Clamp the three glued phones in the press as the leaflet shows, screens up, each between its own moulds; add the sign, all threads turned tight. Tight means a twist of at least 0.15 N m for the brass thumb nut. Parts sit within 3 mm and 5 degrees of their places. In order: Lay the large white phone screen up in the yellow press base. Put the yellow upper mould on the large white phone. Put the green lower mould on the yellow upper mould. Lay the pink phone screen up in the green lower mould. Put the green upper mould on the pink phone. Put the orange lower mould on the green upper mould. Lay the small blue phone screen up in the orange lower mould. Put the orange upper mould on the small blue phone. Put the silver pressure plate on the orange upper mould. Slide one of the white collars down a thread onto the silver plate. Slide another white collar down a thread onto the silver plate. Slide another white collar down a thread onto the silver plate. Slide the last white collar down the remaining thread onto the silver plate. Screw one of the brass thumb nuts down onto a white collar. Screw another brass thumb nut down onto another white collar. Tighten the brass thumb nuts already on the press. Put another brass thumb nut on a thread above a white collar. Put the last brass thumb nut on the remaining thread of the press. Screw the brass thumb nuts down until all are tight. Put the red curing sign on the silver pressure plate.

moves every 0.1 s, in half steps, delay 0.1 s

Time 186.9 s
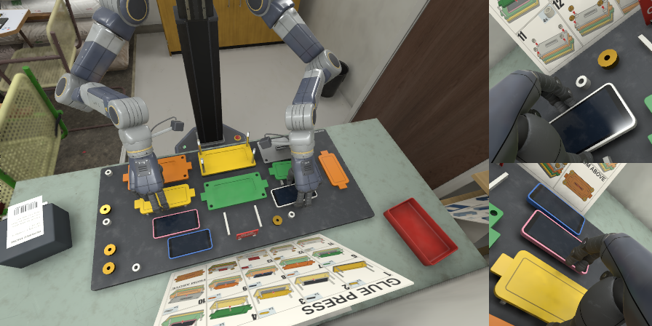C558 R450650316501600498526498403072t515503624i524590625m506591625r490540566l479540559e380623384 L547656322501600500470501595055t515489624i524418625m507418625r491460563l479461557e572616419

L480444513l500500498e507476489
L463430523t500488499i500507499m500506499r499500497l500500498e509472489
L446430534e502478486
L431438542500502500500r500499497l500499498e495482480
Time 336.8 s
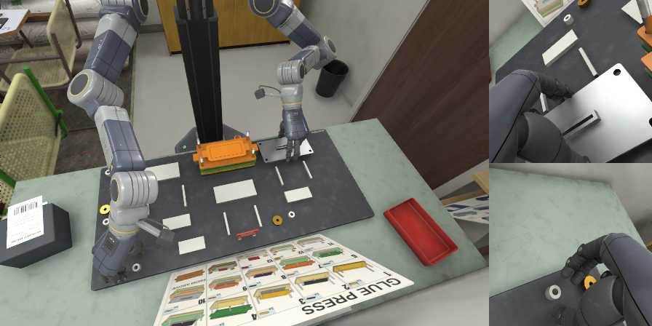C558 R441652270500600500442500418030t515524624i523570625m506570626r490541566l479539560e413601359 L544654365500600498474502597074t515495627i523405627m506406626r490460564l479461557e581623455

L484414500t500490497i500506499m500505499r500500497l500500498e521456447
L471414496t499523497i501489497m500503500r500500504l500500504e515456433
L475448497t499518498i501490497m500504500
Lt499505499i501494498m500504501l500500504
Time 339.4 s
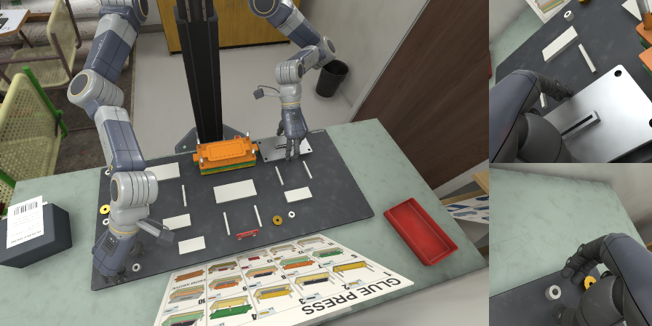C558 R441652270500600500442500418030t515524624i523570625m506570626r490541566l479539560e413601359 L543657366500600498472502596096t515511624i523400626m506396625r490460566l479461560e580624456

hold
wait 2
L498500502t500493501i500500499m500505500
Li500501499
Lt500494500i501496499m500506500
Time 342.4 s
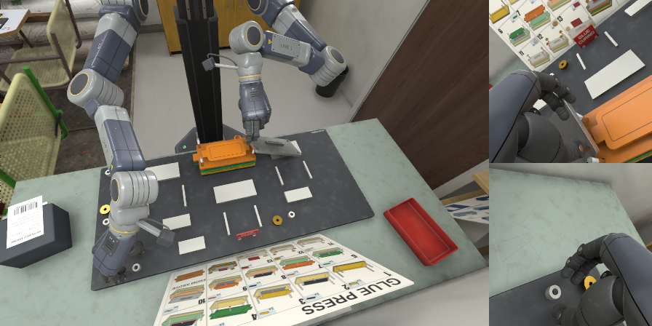C558 R441652270500600500442500418030t515524624i523570625m506570626r490541566l479539560e413600359 L509628358500600498474502596037t515471624i524410626m506428625r490459566l479461559e570607410

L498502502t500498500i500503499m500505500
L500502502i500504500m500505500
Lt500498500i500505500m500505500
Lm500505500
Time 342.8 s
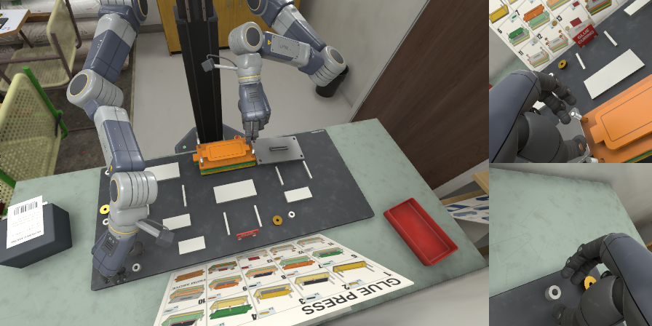C558 R440652270500600500442500418030t515524624i523570625m506570626r490541566l479539560e413601359 L509629358501600498474502596029t515469624i524416625m506434625r490459566l479461560e570607410

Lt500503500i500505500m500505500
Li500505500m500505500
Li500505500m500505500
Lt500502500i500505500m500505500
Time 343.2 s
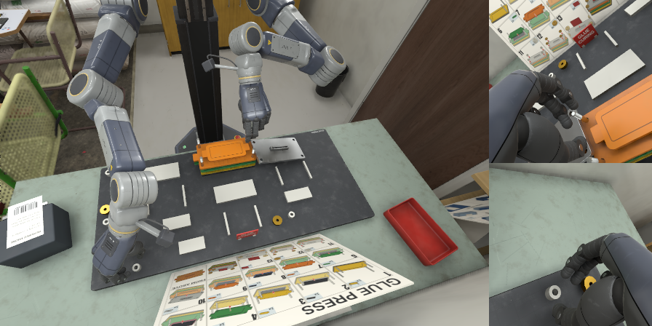C558 R440652270500600500442500418030t515524624i523570625m506570626r490541566l479539560e413601359 L509629358501600498473502596025t515471624i524423625m506441625r490459566l479461560e570607410

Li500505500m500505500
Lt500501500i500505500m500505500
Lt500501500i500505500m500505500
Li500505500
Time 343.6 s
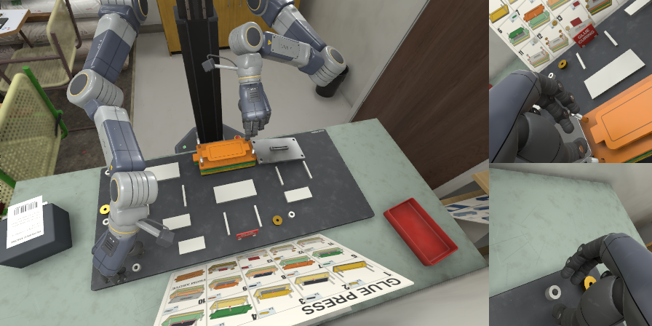C558 R440652270500600500442500418030t515524624i523570625m506570626r490541566l479539560e413601359 L509629358501600498473502596020t515473624i524429625m506447625r490459566l479461560e570607410

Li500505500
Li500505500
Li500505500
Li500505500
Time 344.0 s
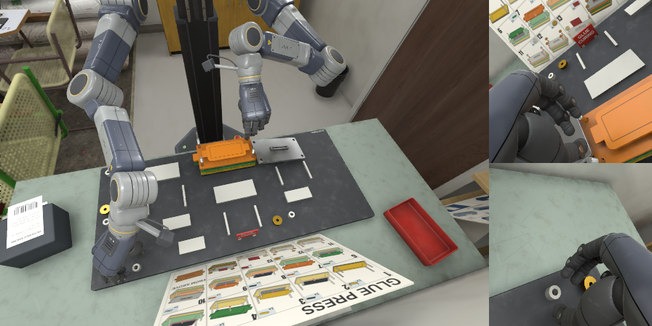C558 R440652270500600500442500418030t515524624i523570625m506570626r490541566l479539560e413601359 L509629358501600498473502596016t515473624i524435625m506450625r490459566l479461560e570607410

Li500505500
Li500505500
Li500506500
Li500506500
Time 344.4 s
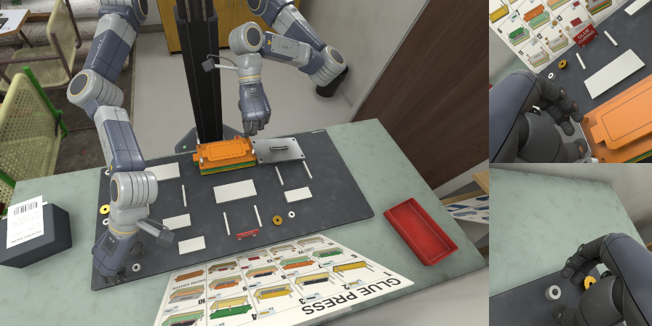C558 R440652270500600500442500418030t515524624i523570625m506570626r490541566l479539560e413601359 L509629358501600498473502596013t515473624i524441626m506450625r490459566l479461560e570607410

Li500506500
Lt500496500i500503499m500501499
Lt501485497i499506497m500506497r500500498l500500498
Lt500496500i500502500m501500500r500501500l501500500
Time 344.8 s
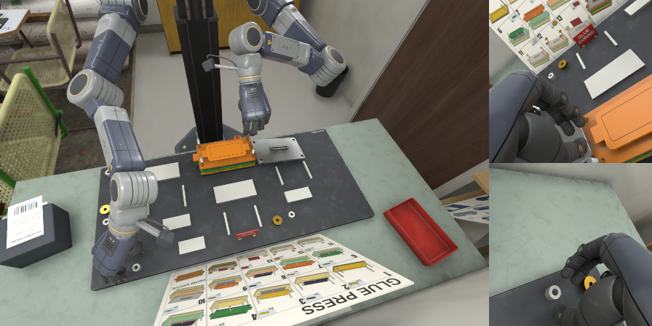C558 R440652270500600500442500418030t515524624i523570625m506570626r490541566l479539560e413601359 L509629358501600498473502596007t515471624i524448625m506450625r490459566l479461560e570607410

L508500503498500502500t500505501i500485501m500482501l500500501
L525504505499500504500t499517501i501476501m500474501r500500501l500500501
L537506505499498506500t500522501i500474501m499476501
L539508505499496508500t500525500i500475500m500472500
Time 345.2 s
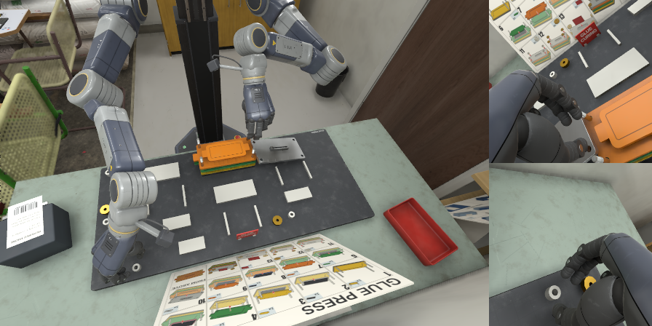C558 R440652270500600500442500418030t515524624i523570625m506570626r490541566l479539560e413601359 L513630358499600497473502596029t515476624i524432626m506432625r490460566l479461560e572609413

L539508505499498508500t500526500i500472499m500473500
L539506505499498508500t500521499i500478499m500474499
L539508505497498508500t500514499e521514550
L537508505497498508500m500493500
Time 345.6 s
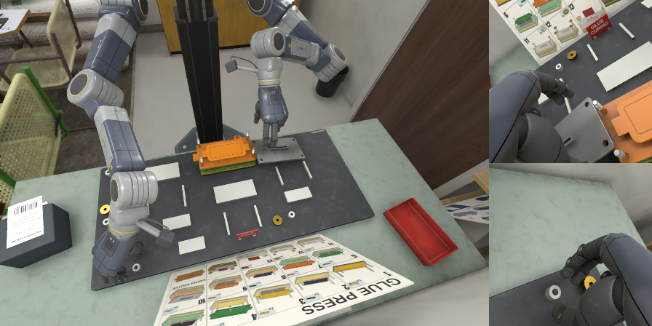C558 R440652270500600500442500418030t515524624i523570625m506570626r490541566l479539560e413601359 L521631359492600496471501596092t515507624i524400625m506399625r490460566l479461560e577613424

L535510505499498508500i500497499
L535512503499496506500
L531514502499496506500
L529516502499498506500
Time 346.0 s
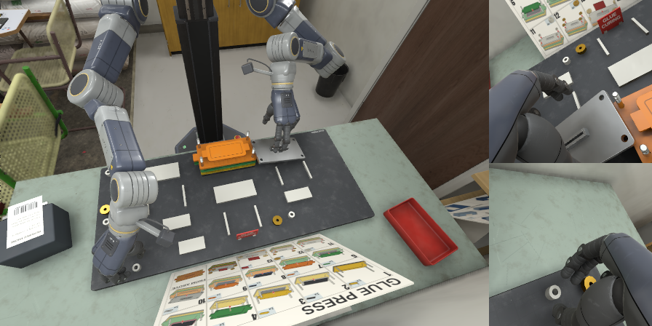C558 R441652270500600500442500418030t515524624i523570625m506570626r490541566l479539560e413601359 L529634359487599495469501595096t515511623i524396624m506395625r490460566l479461560e580617434

L527518502499498506500
L523518503499498506500
L518518501
L518520501499498504500
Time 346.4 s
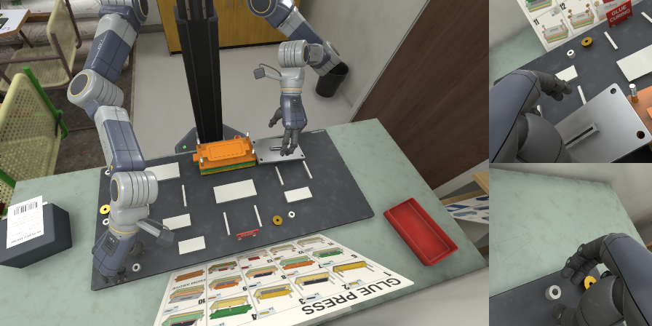C558 R441652270500600500442500418030t515524624i523570625m506570626r490541566l479539560e413601359 L534638360482598494468500595096t515511623i524396624m506395625r490460566l479461560e580621443

L516520502499498504500
L514520502499498504500e499508522
L514522500501498504500e499506520
L514522500501500504500
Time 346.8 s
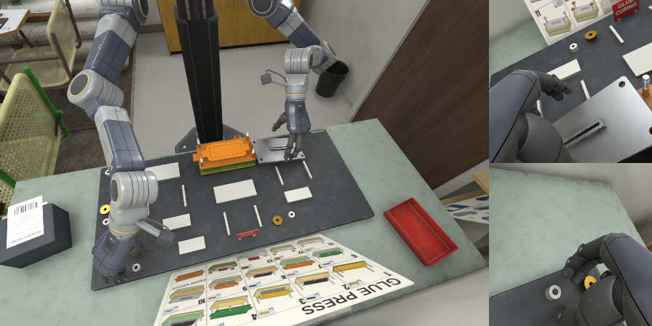C558 R441652270500600500442500418030t515524624i523570625m506570626r490541566l479539560e413601359 L538643359479597493466499594096t515511623i524396624m506395625r490460566l479461560e579624449

L508516501
hold
hold
hold
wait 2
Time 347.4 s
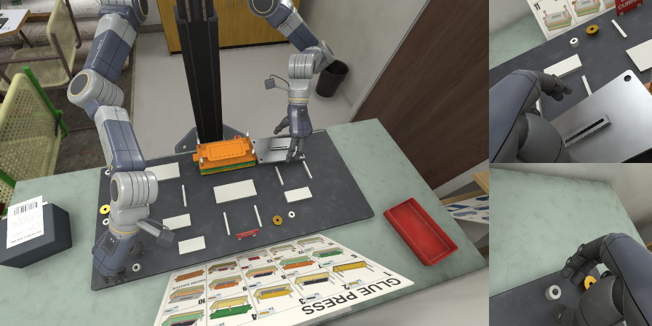C558 R441652270500600500442500418030t515524624i523570625m506570626r490541566l479539560e413601359 L540646359477597494467499594096t515511623i524396624m506395625r490460566l479461560e578626452

Lt500503499i499495499m500498499r500500501
Lt499512495i499487494m499491496r499498514l500501505
Lt499518490i498484490m499487492r497476541l499493529
Lt502521485i498481485m498480486r496434544l494460544
Lt500514488i498487489m498486489r498420523l489422523
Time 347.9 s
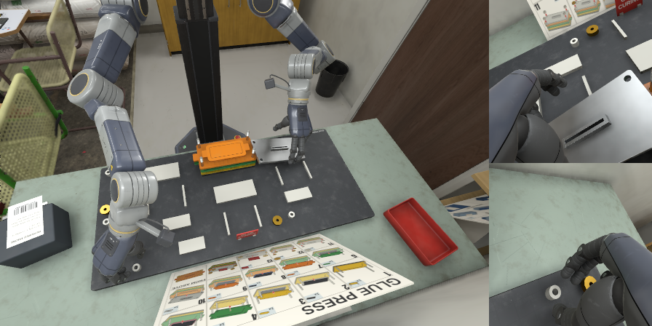C558 R441652270500600500442500418030t515524624i523570625m506570626r490541566l479539560e413601359 L539646359477597494467499594096t514526616i522382617m505384619r488449598l478460580e578626452

Lt500507493i499492493m499489492r501440499l489425494
Lt499502497m500495496r501471489l495456479
Lt500501499r500488493l502487488
Lt500497503i500504504m500505504r500502503l505504504
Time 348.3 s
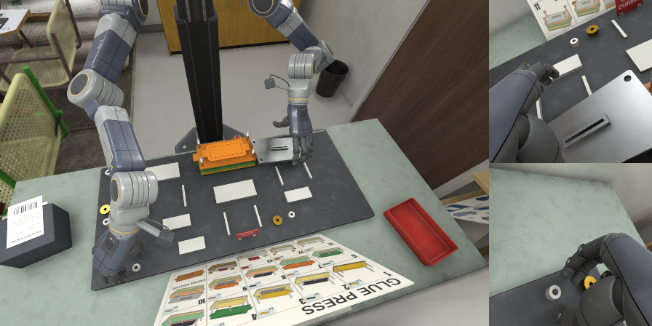C558 R441652270500600500442500418030t515524624i523570625m506570626r490541566l479539560e413601359 L540646359477597494467499594096t515536606i521371607m504370609r487374607l467378587e578626452

Lt500489509i500512510m500512510r500510509l504509509
Lt500488509i500512510m500512510r500512509l502509509
Lt500489507i500514509m500512508r500512508l500511509
Lt500494504i500514508m500513507r500512507l500511508
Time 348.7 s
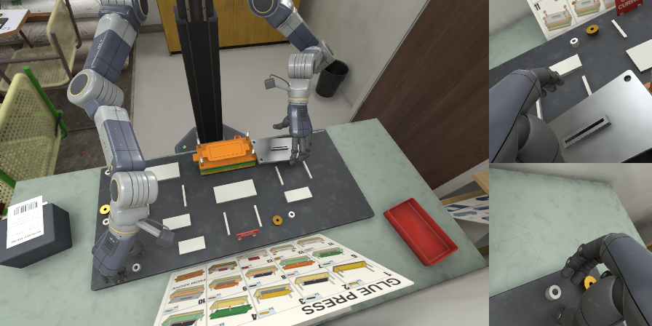C558 R441652270500600500442500418030t515524624i523570625m506570626r490541566l479539560e413601359 L540646359477597494467499594096t515526615i521382617m504382618r487382615l472386596e578626452

Lt500496503i500509505m500511506r500510505l500507505
Lt500497502i500505503m500504503r500505503l500504502
Lt500495502i500503501m500503501r500502501l500501501
Lt500492504
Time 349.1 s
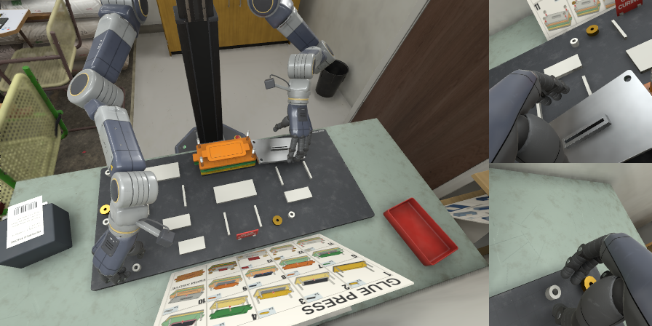C558 R441652270500600500442500418030t515524624i523570625m506570626r490541566l479539560e413601359 L540646359477597494467499594096t515519619i521393624m504393625r487393621l472396602e578626452

Lt500496501i500505502m500504501r500501500
Lt501500500i500500501m500501500
Lt500497501i500498499
Lt500487504i500503501m500502500
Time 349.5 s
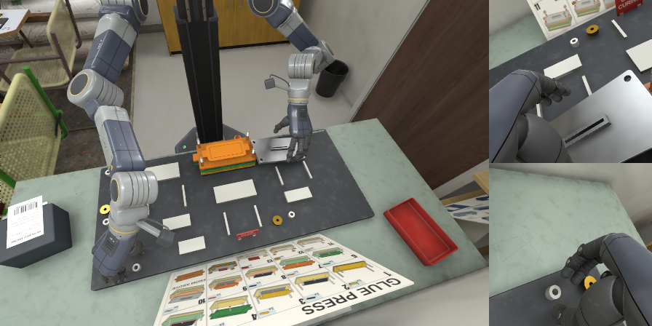C558 R441652270500600500442500418030t515524624i523570625m506570626r490541566l479539560e413601359 L540646359477597494467499594096t515515621i521396625m504396625r488394621l472396602e578626452

Lt500499501i500499499m500499500
Lt500501500i500499500m500500501
Li500496499m500498500
hold
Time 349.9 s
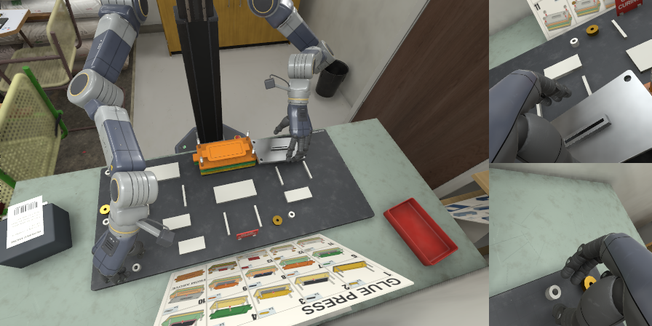C558 R441652270500600500442500418030t515524624i523570625m506570626r490541566l479539560e413601359 L540646359477597494467499594096t515511623i521398625m504395626r488394621l472396602e578626452

hold
Li501499500r500502500
Li502498500r500519500l501508504
Lt500501500m501500500r501550487l504537506
Li502499500m502499500r502560457l507560486
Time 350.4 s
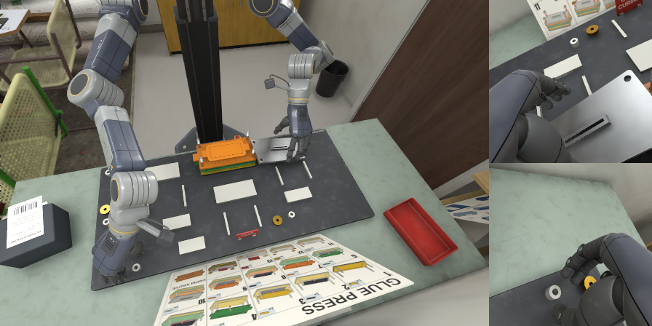C558 R441652270500600500442500418030t515524624i523570625m506570626r490541566l479539560e413601359 L540646359477597494467499594096t515511623i522395625m504394625r488408622l472402605e578626452

Lr502540448l506552460
Lr502514465l505524456
Lr501501488l501504475
Lr500500498l500500492
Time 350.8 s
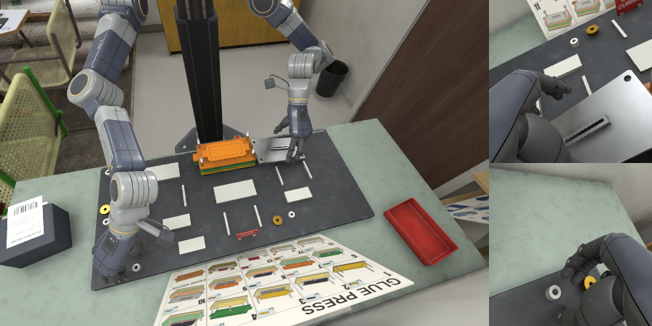C558 R441652270500600500442500418030t515524624i523570625m506570626r490541566l479539560e413601359 L540646359477597494467499594096t515512623i524394624m506394625r490460570l479462567e578626452

L498500502r500500498
L492508501r500500498l500500498
L488516502497502496500r500500498
L488518502r500500498l500500498
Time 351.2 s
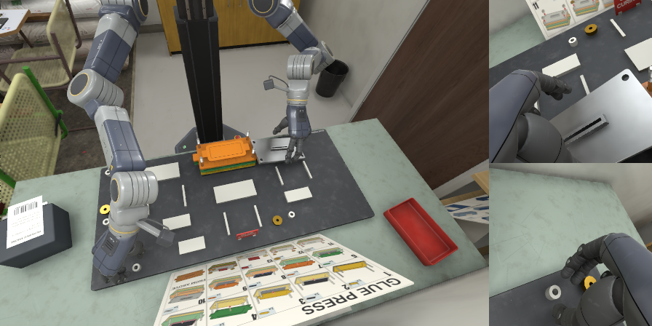C558 R441652270500600500442500418030t515524624i523570625m506570626r490541566l479539560e413601359 L539647359478597493467499594096t515512623i524394624m506394625r490460568l479462562e578626452

L490516499
L494518499r500499499l500500499
L496516501l500499499
L496508503
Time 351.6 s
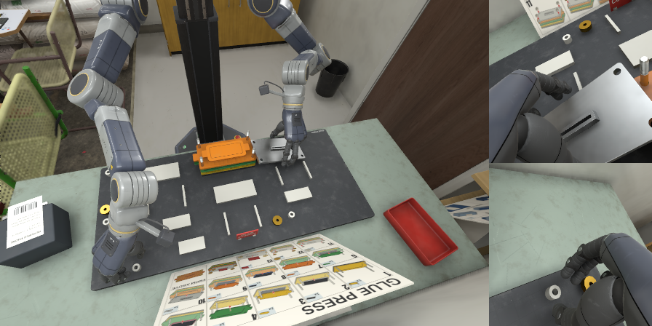C558 R441652270500600500442500418030t515524624i523570625m506570626r490541566l479539560e413601359 L537651359479597493468500595096t515512623i524394624m506394625r490460566l479462561e576629452

L498502502
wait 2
Lt500496501i500506501m500504500
Li500507501m500505500
Lt500496501i500507500m500505500
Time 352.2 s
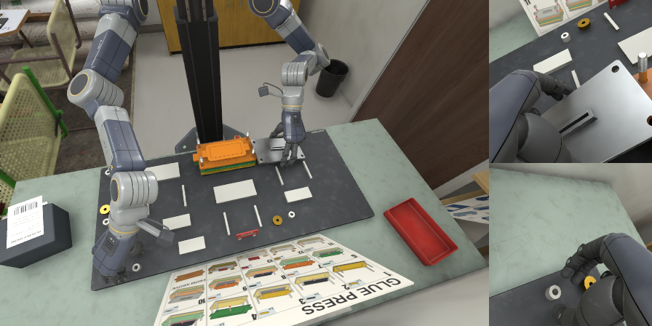C558 R441652270500600500442500418030t515524624i523570625m506570626r490541566l479539560e413601359 L537652359479597493468500595096t515510624i524399625m506396625r490459566l479461560e575629453

Lt500493501i500505500m500505500
Lt500498500i500501500m500505500
Lm500505500
Lm500505500
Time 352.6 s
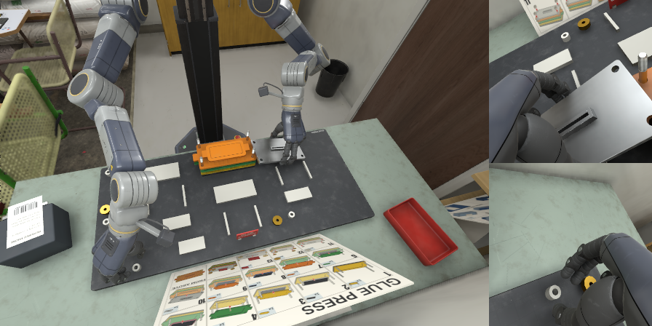C558 R441652270500600500442500418030t515524624i523570625m506570626r490541566l479539560e413601359 L537652359479597493468500595091t515508624i524402625m506402625r490459566l479461560e575629453

Lt500488502i500507501m500504500r500500499l500500499
Lt500477502i499511501m500508500r500500497l501500497
Lt501468502i499515501m500513500
Lt501470502r500500497l501500497
Lt501470501i499516501m500514500r500500497l501500497
Lr500500497
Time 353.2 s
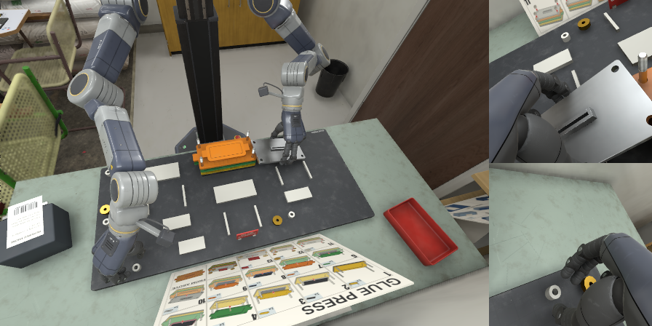C558 R441652270500600500442500418030t515524624i523570625m506570626r490541566l479539560e413601359 L537652359479597493468500595086t515505624i524403625m506403625r490460563l479461557e575629453

Lr500500497l500500498
Lr500500497l500500498
hold
Lr499499498l500499498
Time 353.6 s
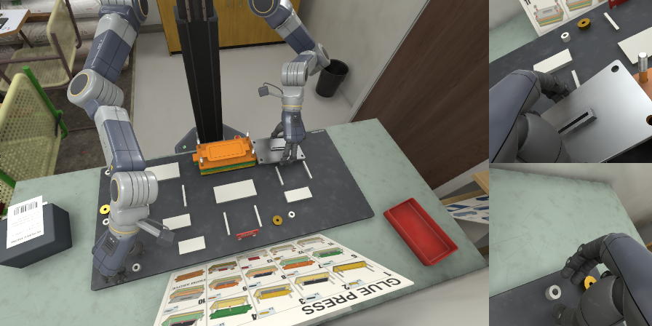C558 R441652270500600500442500418030t515524624i523570625m506570626r490541566l479539560e413601359 L537652359479597493468500595086t515505624i524403625m506403625r491460559l479461554e575629453

hold
hold
L500492502t501471501r500499499l500499499
L502484502
L502480502
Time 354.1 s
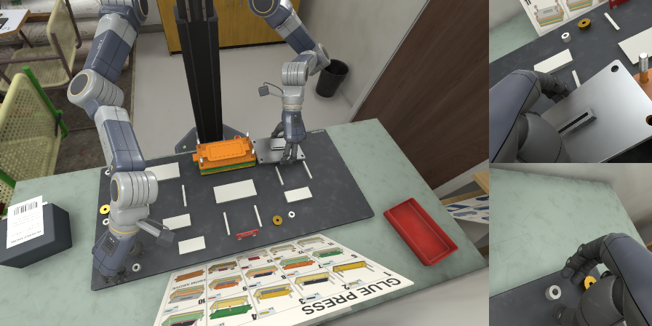C558 R441652270500600500442500418030t515524624i523570625m506570626r490541566l479539560e413601359 L537652359479597493467500595086t515504624i523403625m506403625r490459557l478459552e576629453

L501482504m500515499r500499499l500499499
L501484504
hold
hold
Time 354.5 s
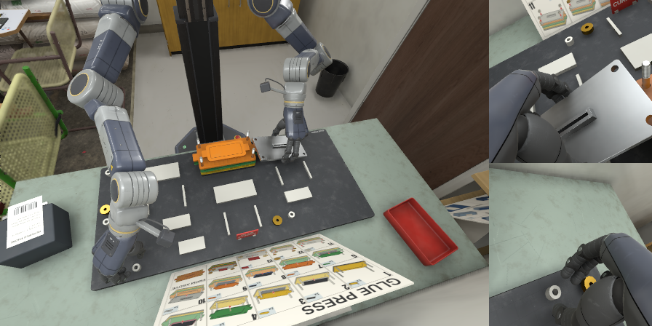C558 R441652270500600500442500418030t515524624i523570625m506570626r490541566l479539560e413601359 L537649359479597493468500595086t515505624i523403625m506403625r490458556l478458551e577628452

L498498502
hold
hold
hold
L498498502
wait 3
L498482502
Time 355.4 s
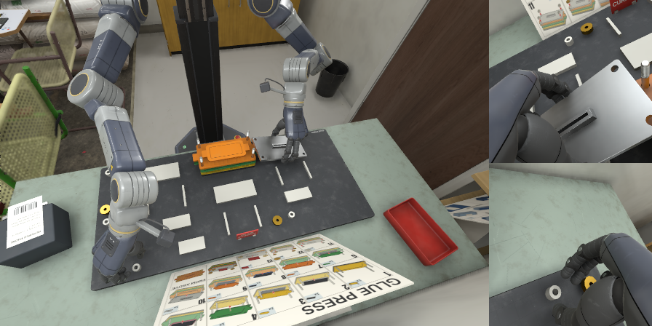C558 R441652270500600500442500418030t515524624i523570625m506570626r490541566l479539560e413601359 L537649359479597493468500595086t515505624i523403625m506403625r490458556l478458551e576628452

L496466503e515480480
L492452501501502496500
L484444500501502494500
L462448499501502492500
